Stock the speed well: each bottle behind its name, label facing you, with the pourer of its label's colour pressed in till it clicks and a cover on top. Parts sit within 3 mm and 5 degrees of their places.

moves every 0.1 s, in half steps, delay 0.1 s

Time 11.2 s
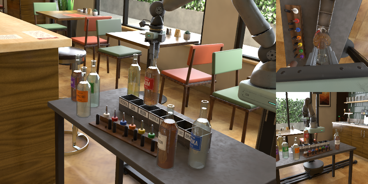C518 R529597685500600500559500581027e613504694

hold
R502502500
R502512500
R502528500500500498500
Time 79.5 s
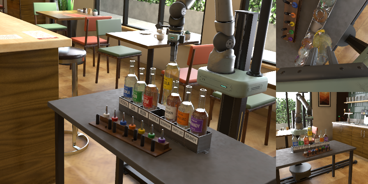C518 R551596675501600500528500596027e605488729

R460498468500476500500
R480506484498486500500
R496514496
R502508502
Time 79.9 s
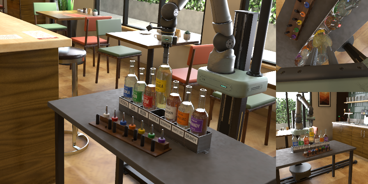C518 R542598668500600500510500599027e595492725

hold
hold
hold
hold
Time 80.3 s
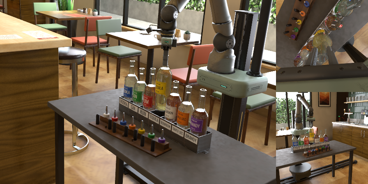C518 R543599668501600500510500599027e594492724

hold
R500494502
hold
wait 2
R500502500
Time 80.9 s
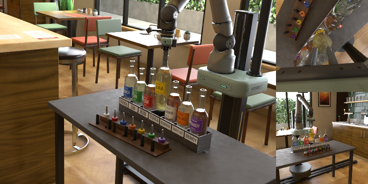C518 R542600669501600500510500599027e594492725

R500512500
R500528500
R502544500
R502560502
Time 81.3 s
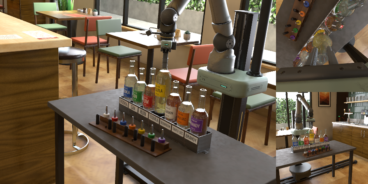C518 R542606668500600500511500599027e591494722

R502568502
R500556500
R500536500
R502518502
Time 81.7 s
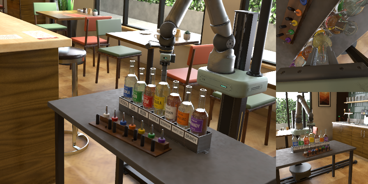C518 R542620668500600500511500599027e583499718

R502510502
R500502500
hold
hold
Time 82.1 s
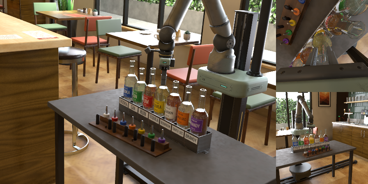C518 R542623669501600500510500599027e582499717

R500492500
R500486500
R500486498500502502500
R498492498
R498498498
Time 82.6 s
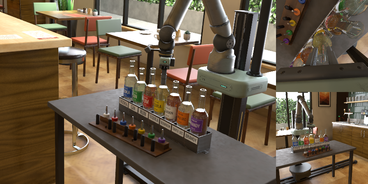C518 R542622669500600500511500599027e583499717

R500502500500500498500
hold
hold
hold
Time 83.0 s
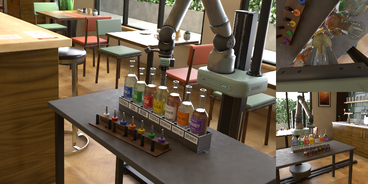C518 R542623668500600500511500599027e582499717

R500506500500500500525
R500506500500500500531
R500506500
hold
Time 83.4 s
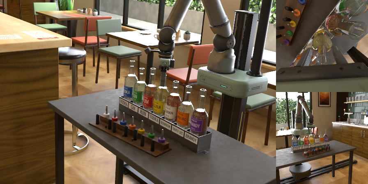C518 R542624668500600500511500599058e582500717

hold
R500498500
R500486500
R500468500
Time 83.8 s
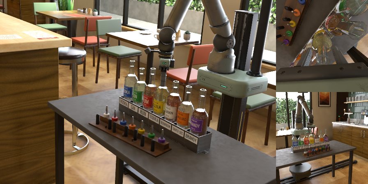C518 R542623668500600500511500599058e582499717

R500442498500502500500
R495424492500506500500
R484430478500518500500
R474452461500530498489
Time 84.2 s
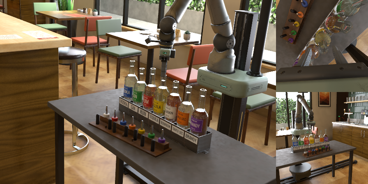C518 R541610667499600500515500599058e588496720

R473486457500534498500
R476512462500534500500
R478528468500536500500
R480538468500536500500
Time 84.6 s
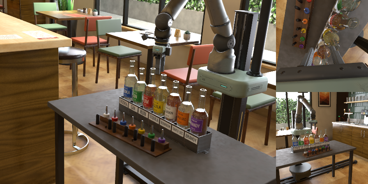C518 R535608658500600500541500591047e585498716

R483542470500536500500
R481544472500536502500
R481546472500534502500
R483548472500534500500
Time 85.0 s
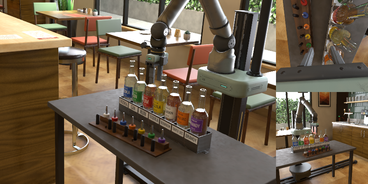C518 R531618652500600500565500576047e579504708

R481550472500536500500
R481552472500536500500
R483552472500534500500
R483552474498534502500
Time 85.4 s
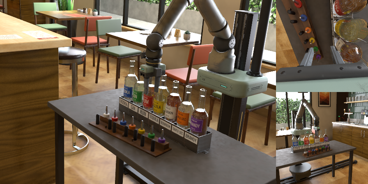C518 R527631644501600501585499553047e573515697

R483552474498536502500
R483554476500536500500
R483554474500534500500
R483554474500534502500
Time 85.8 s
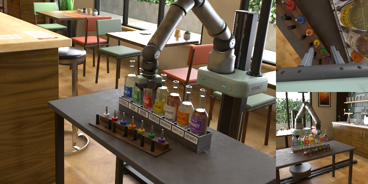C518 R523641639501600500595499531047e570522690

R485552473500534502500
R486548477500530500500
R488534483498522500500
R493520491498514500500
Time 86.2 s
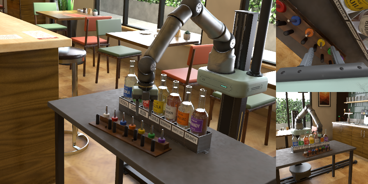C518 R520652634500600501600500507047e567533683

R498510496
R500504498500502500500
hold
hold
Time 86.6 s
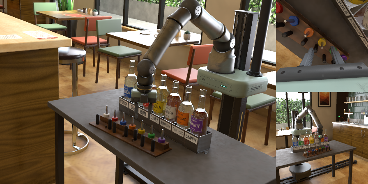C518 R520654633500600500600500502047e567535681

R500508500
R500520500
R500538500
R500552500
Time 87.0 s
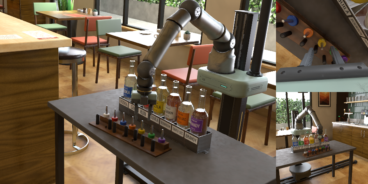C518 R520659633500600500600500502047e566538680

R500556500
R500550500
R500536500
R500524500
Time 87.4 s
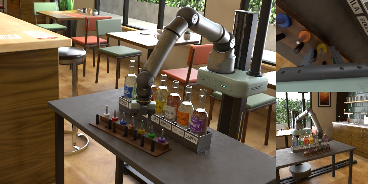C518 R519670633500600500600500502047e563546678

R500512500
hold
hold
R500500500500500500460
R500500500500500500460
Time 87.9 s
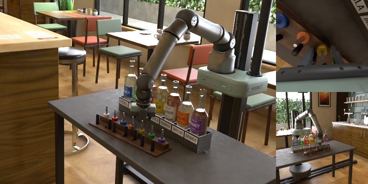C518 R519671633500600500600500502047e563547678

R500500500500500500460
R500500500500500500490
R500500500500500500490
R500500500500500500490
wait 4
R500486500
R502468500
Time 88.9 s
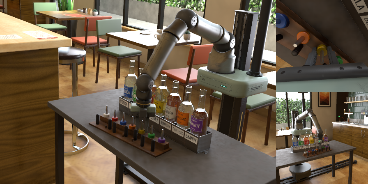C518 R519671633500600500600500502029e563547678

R502446502
R505428508
R512414521
R520408532
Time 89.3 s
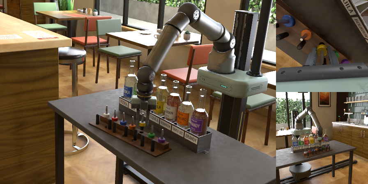C518 R520660634500600500600500502029e565538680

R522406536
R524406536
R524406536
R524406536
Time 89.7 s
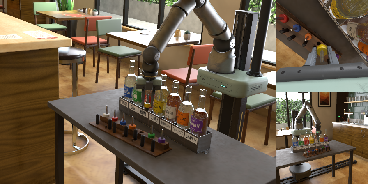C518 R525639641500600500600500502029e573520690

R524406538
R524406540e551442545
R524408540
R527410541
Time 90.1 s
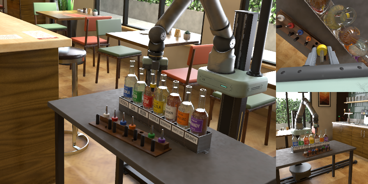C518 R531615651500600499600500502029e586503703

R529414549
R534424553
R536452558
R536482558
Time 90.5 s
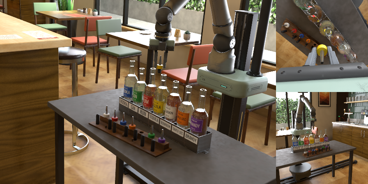C518 R537599660500600499600500502029e595495713

R522508538
R507522513
R500518500
hold
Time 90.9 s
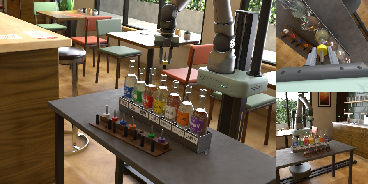C518 R542600669500600500600500502029e600492718

hold
hold
hold
hold
R500510500
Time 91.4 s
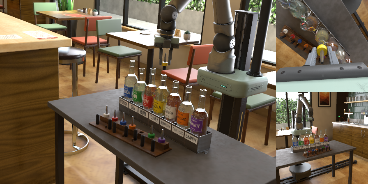C518 R542600669500600500600500502029e600492718

R502522500
R502528498
R500530498
R500530500
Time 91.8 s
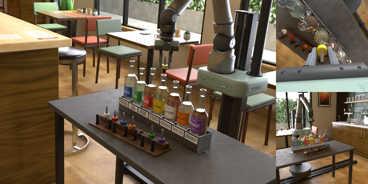C518 R542605668500600500600500502029e597493716

R500530500
R500528500
R500526500
R500520500
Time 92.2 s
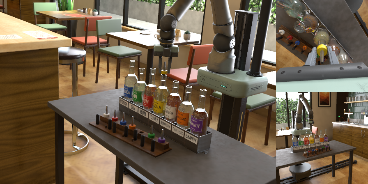C518 R542611668500600500600500502029e595495714

R500520500
R500522500
hold
hold
R502510500500500500519
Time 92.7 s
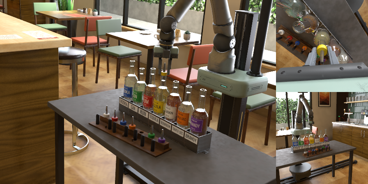C518 R542611668500600500600500502029e594495714

R502502500500500500525
R500498500
R500492498
R499492486
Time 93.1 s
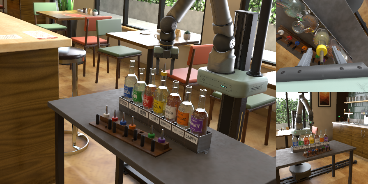C518 R542611668500600500600500502054e595495714

R499488470
R492490449
R479498432500500500493
R454530451
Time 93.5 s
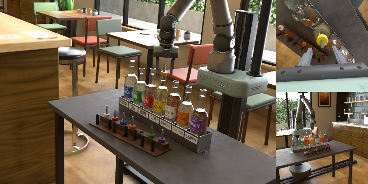C518 R540609658500600500600500502047e592498709

R435562479
R427576496
R427578498
R427578498
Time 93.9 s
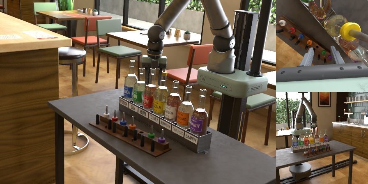C518 R525625654501600500600499502047e578509700

R425580498
R427578498
R427578498500500502500
R429576498
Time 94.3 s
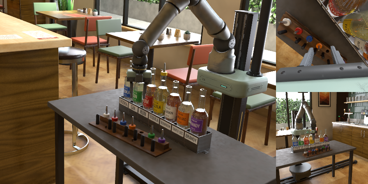C518 R509642654501600500600499502047e563525695

R436568499
R454548499
R472530499
R486514500
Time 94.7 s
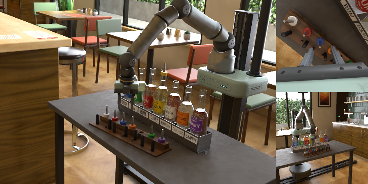C518 R499653653500600501600500502047e556536693

hold
hold
hold
R500510500
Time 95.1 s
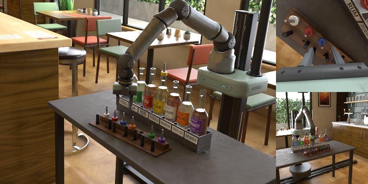C518 R497654653500600500600500502047e555538693

R500522500
R500538498
R502552498
R502556500
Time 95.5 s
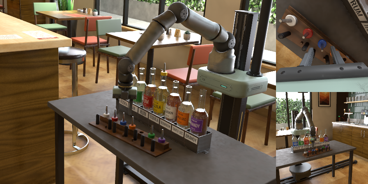C518 R498661653500600500600500502047e554541692

R500550500
R500536500
R500524500
R500512500
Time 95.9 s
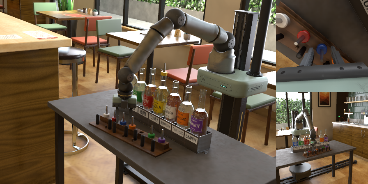C518 R498671653500600500600500502047e551549690

hold
hold
R500500500500500500460
R500500500500500500460
R500500500500500500460
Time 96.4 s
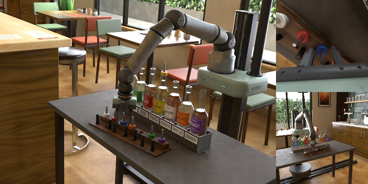C518 R498671653500600500600500502042e551550690

R500500500500500500490
R500500500500500500490
R500500500500500500490
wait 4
R500484500
R500466502
R501444506
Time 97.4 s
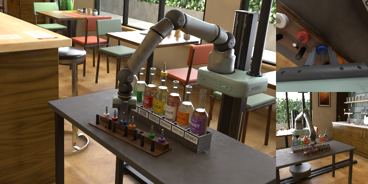C518 R498669653500600500600500502029e552547691

R502428516e520444514
R504414534
R506412552
R504410560
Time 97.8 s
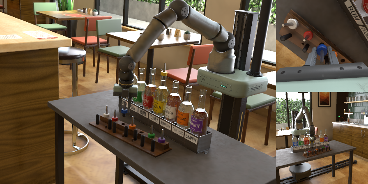C518 R498655657500600500600500502029e555536694

R506412560
R506412560
R504412558
R504410558
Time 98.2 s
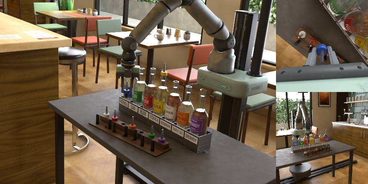C518 R499635671499600500600501502029e561520705

R506412560
R507414562
R505414564
R505416568
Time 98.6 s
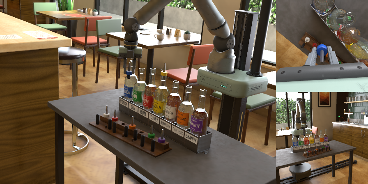C518 R501615684500600500600500502029e570507716

R508422572
R509432580
R507446586
R507470588
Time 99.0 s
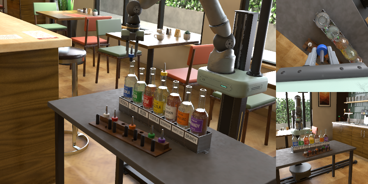C518 R502597700499600500600501502029e579499726

R507494580
R505514550
R502524518
R500520502
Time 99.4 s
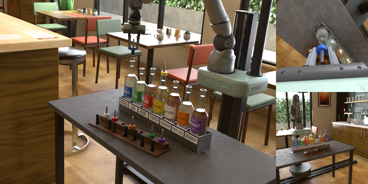C518 R504595717500600500600500502029e583496732

hold
hold
hold
hold
hold
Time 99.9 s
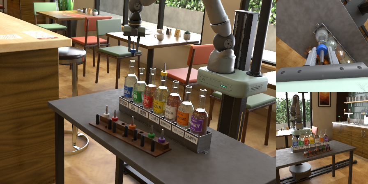C518 R504597717500600500600500502029e582496732

R500510498
R500520498
R500528498
R500530500
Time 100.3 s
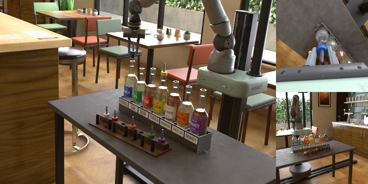C518 R504601716500600500600500502029e581497731

R500532500
R500530500
R500528500
R500526500
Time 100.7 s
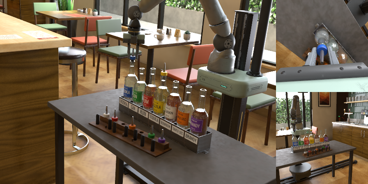C518 R504608716500600500600500502029e578499731

R500522500
R500520500
R500520500
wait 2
R500510500500500500519
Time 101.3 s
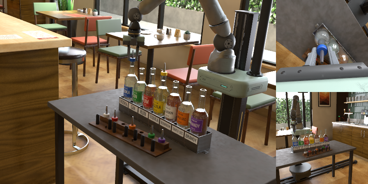C518 R504609717500600500600500502029e577499730

R500502500500500500525
R500496500
R500492498
R500492486
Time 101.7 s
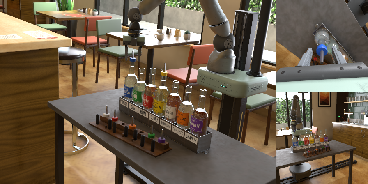C518 R504609716500600500600500502054e577499730

R499488470
R496486442
R490496423500500500493
R474530424
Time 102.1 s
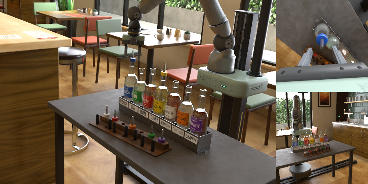C518 R503607707500600500600500502054e577500728

R461564438
R454580449e437558456
R454582451
R454582451
